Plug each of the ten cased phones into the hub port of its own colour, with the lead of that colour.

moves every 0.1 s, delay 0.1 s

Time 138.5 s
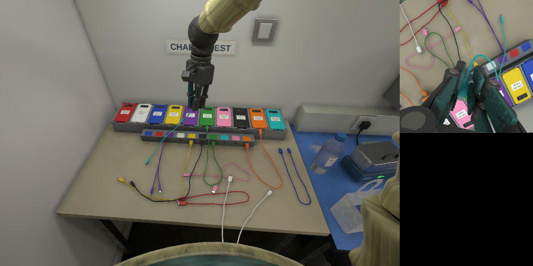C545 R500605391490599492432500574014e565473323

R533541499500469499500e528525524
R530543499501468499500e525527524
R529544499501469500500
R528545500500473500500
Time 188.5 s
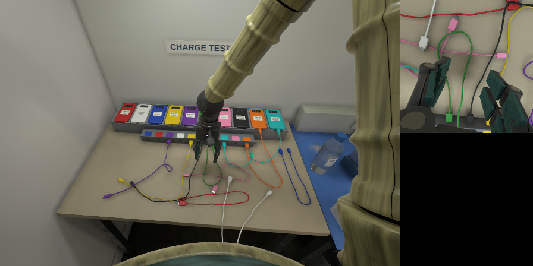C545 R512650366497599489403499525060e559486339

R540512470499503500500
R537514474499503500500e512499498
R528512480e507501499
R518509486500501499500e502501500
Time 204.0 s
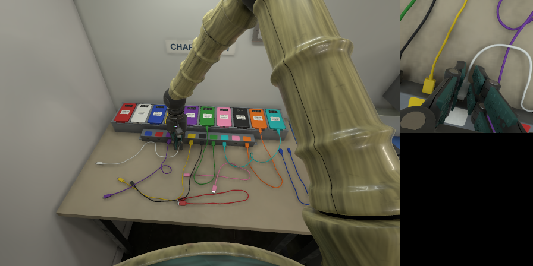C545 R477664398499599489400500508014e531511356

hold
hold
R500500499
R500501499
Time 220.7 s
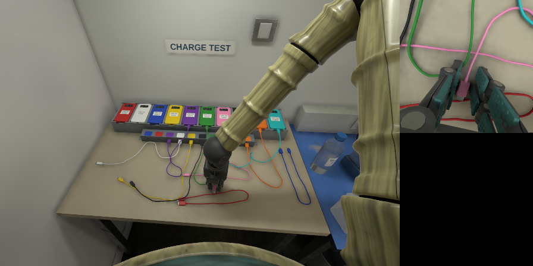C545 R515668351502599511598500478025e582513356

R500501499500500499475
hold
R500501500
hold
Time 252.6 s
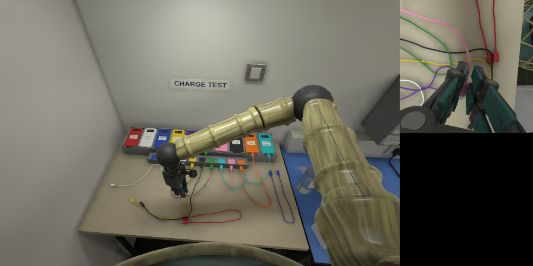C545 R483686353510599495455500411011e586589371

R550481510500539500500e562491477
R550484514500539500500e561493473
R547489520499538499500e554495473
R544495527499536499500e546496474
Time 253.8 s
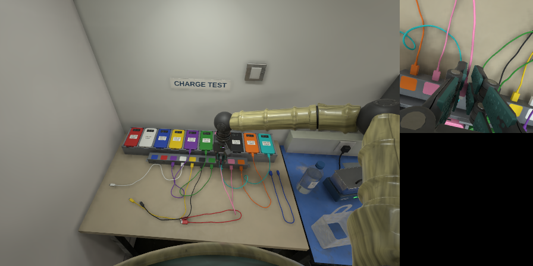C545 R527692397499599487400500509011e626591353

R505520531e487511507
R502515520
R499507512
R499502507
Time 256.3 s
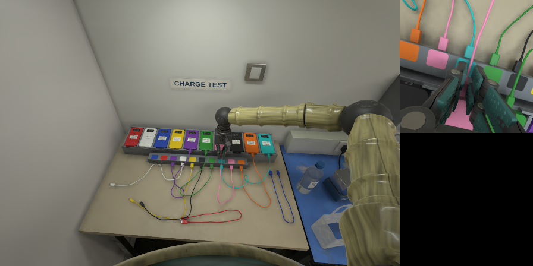C545 R529697412499599488400500508011e620593356

hold
hold
R500500504
R500499505
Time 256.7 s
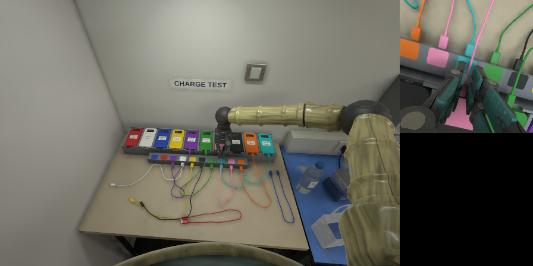C545 R529697413499599488400500508011e620593357

R500500506
hold
R500500504
R500500502502500500515
hold
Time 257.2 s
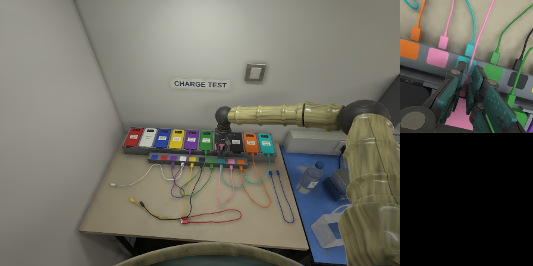C545 R529697413499599487400500508011e620593357

hold
hold
hold
hold
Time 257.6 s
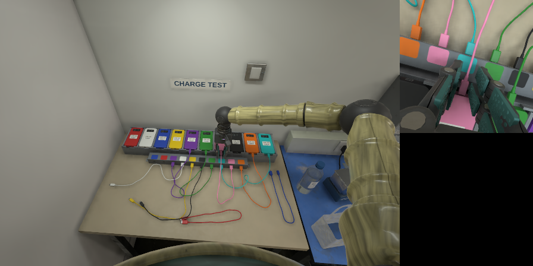C545 R529697413499599488400500508024e620593357

R499491499e502499499
R497481498e503495499
R488473493500499500500e502490500
R478473485500498500534
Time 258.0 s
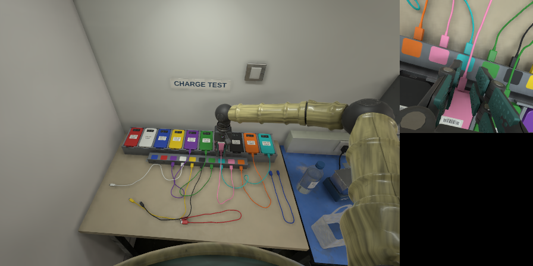C545 R528692412499599489400500508026e620592356

R467485477500496500500
R459497473499494500500e480502511
R456504471499492500500e474508513
R456506471500491500500e473506513
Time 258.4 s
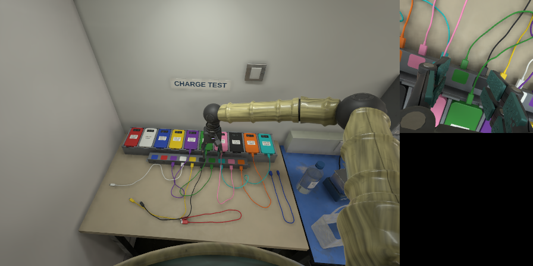C545 R513687402500599488400500501060e616589359

R456505471500490500500e471506513
R456504470500489500500e469505513
R456504471500488500500e467504513
R456505471499488500500e466506512
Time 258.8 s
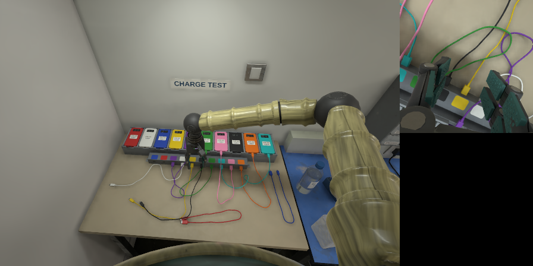C545 R492689388502599489402500483060e599592367

R456505471499488501500e464507511
R456505471500487501500e463506510
R457505470500487500500e461508509
R456505470500488500500e458508508
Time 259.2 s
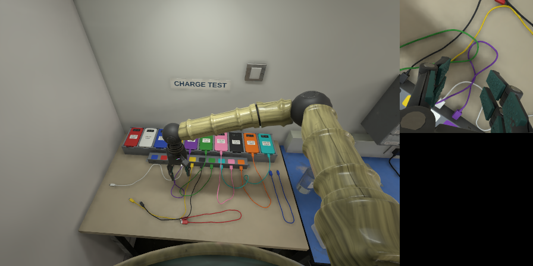C545 R475692377504599489406500466060e587594370

R456505471500488500500e457506507
R457504472500488500500e457507505
R457506471500490500500e456508503
R457507471500491501500e455509501
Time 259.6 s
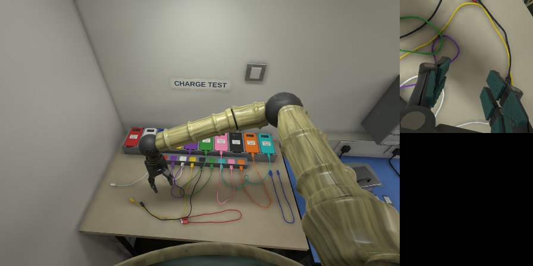C545 R453694363507599490414500449060e563598374

R459511473500492501500e457511499
R464513476500493500500e459513497
R472512481500495500500e469510497
R481508487e480508497
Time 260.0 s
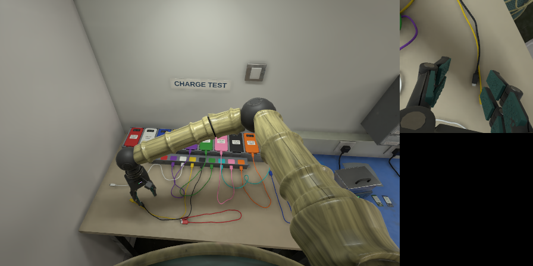C545 R438699353508599490420500440060e546603373

R491504494
hold
hold
hold
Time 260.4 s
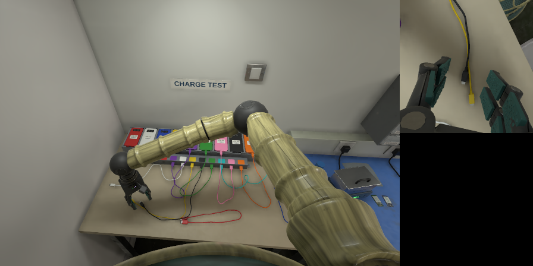C545 R435701351507599490420500440060e543604372

hold
hold
R501500500
hold
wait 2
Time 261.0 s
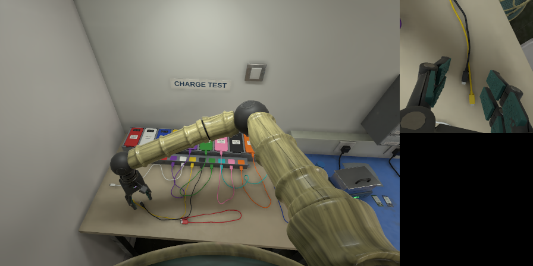C545 R435701351507599490420500440060e543604372

R501506499500497500461
R502513498500495500500
R503519498500493500500
R503520499500492500500e497512497
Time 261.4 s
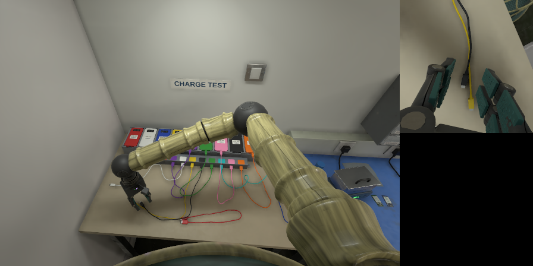C545 R436705351508599491423500436034e543605372

R502519499500495500500
R501516499
R500511500
R499507500
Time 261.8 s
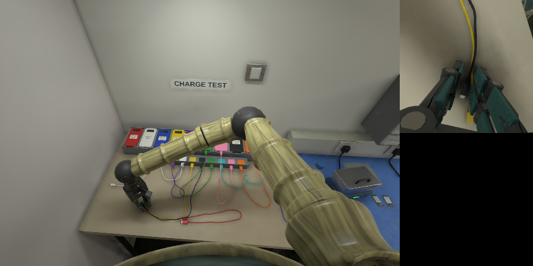C545 R437713350508599491427500431021e542610371

R499504500
hold
R500503500500500500479
hold
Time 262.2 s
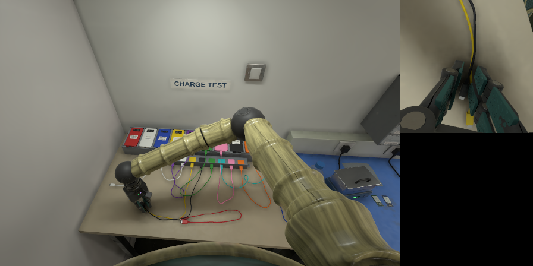C545 R437713350508599491428499431020e542610371

hold
R501503501
hold
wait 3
R502494501e502498501
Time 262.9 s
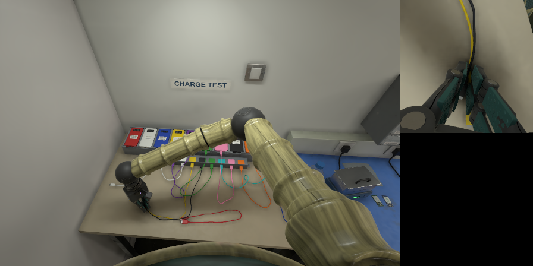C545 R437713350507599491428499431011e542610371

R505483500e506492503
R513472497e514484505
R524465494e525479506
R536468491e537477506
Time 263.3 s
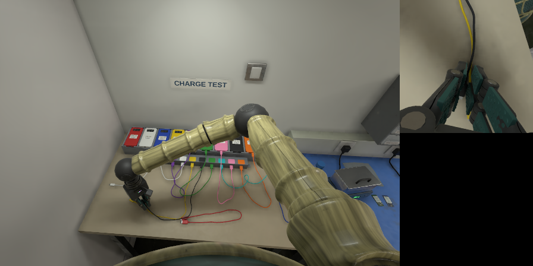C545 R441704349508599491428500431011e549604373

R544475488e543480504
R549481487e546485501
R550484487e547488498
R551486488e549488496
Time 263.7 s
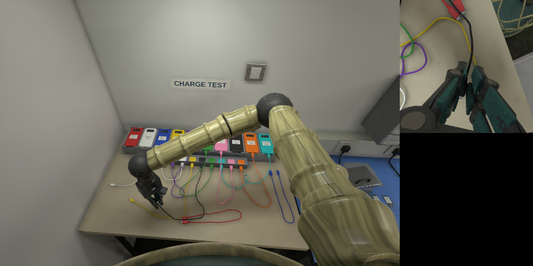C545 R457694345507599492428500431011e563597374

R552487490499501499500e549486494
R553488493499505499500e552489490
R553488497500509499500e556488487
R553488501500511499500e559489483
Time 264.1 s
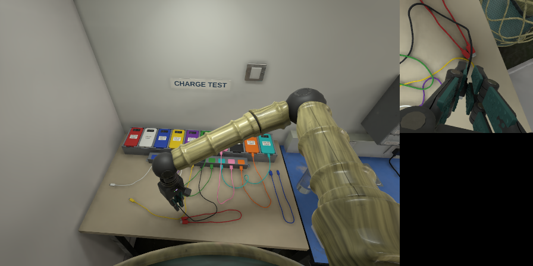C545 R483688341507599491424500435011e592591369

R552488504499513500500e559488479
R551488507499515500500e559489475
R551489510500516499500e557490472
R550489513500517499500e555489469
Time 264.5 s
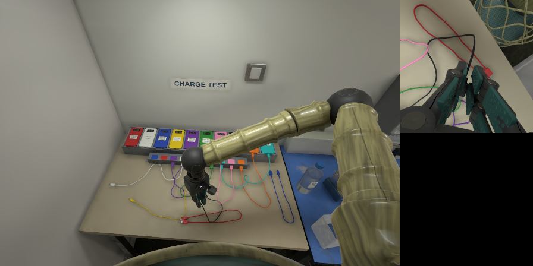C545 R505683343505599490412499452011e618586358

R549490516500517499500e555489466
R548491520501517500500e549491464
R546494524501517500500e545493464
R543498529500516499500e535496469
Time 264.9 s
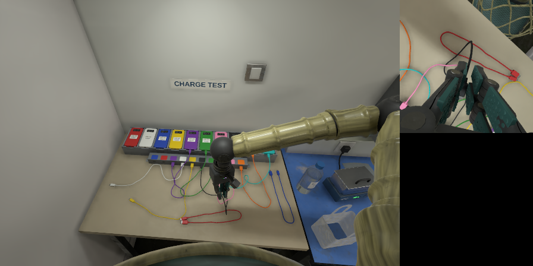C545 R524679349502599489404499473011e636583346

R539501535500515499500e528496474
R532505540500514499500e517499483
R525510545501513499500e507500493
R516514548501511499500e497504503
